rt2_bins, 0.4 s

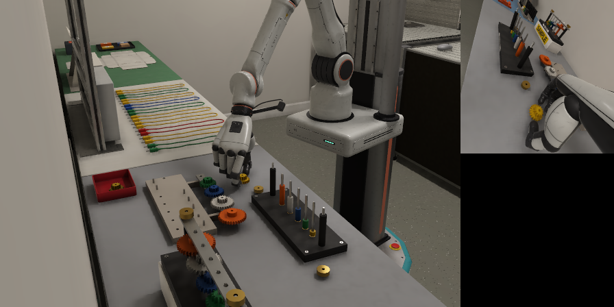R 557 86 801, 0 0 -100, 84 54 0, 30, tips 23 31 157, 23 102 158, 9 62 106, -14 57 94, -30 56 84. Base. Camera 1369 1073 1452, -56 -72 -40, -78 63 -3

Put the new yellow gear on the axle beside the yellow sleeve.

0 128 128 128 128 128 128 216 128 130 129 128 123 128 128 128 128 128 128 128 128 128 128 128 128 128
